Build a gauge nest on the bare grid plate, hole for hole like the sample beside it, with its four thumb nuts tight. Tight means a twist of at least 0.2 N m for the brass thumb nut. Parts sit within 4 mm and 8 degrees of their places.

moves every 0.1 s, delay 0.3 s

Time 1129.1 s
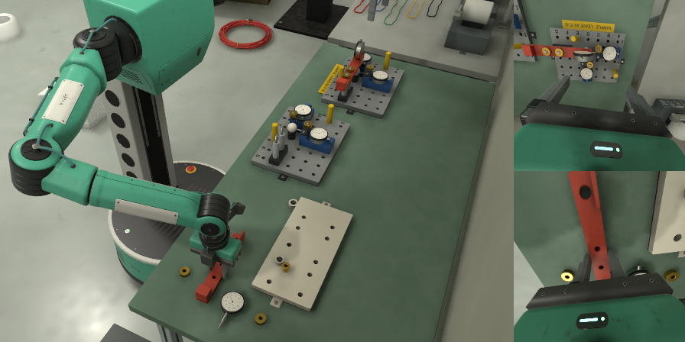C545 R475759419499600500592501460032e387677431 L599694624500600500554500584110e544665695

R506465519
R511464530e509488500
R515469539e513489499
R517474543500501500500e518491499
R517479545e521493499
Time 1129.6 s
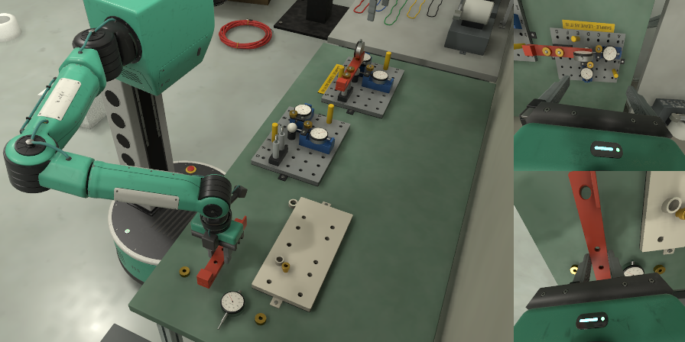C545 R477747424500600500591500459032e386674431 L598694623500600500554500584110e544665695

R517481547e526492500
R517482547e529491501
R517482546e531492502
R517482546e532491503
R517483547
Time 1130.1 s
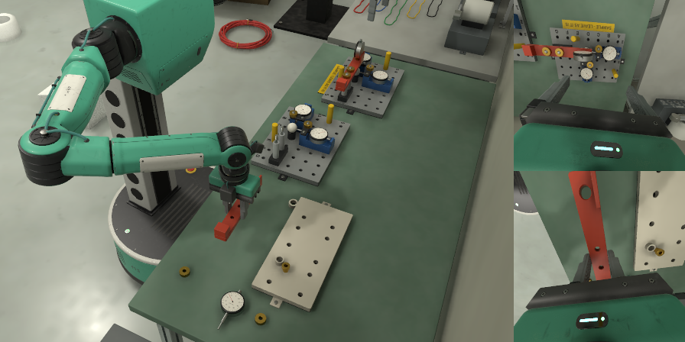C545 R487735449499600499591500459032e395669430 L599694624500600500554500584110e544665695

R518482547
R517482546500501500500
R517482546
R517482547e540487513
R517483547e540487515
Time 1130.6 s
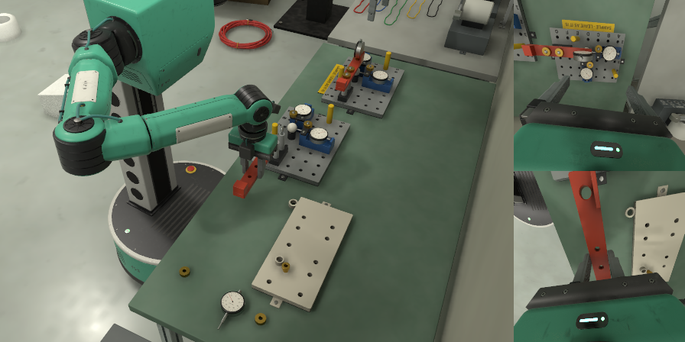C545 R498726474499600499591500458032e413664432 L599694624500600500554500584110e544665695

R517485547e540490517
R518489546e541492520
R517496545e540497521
R515505542501501499500e537502521
R511514530e527506516
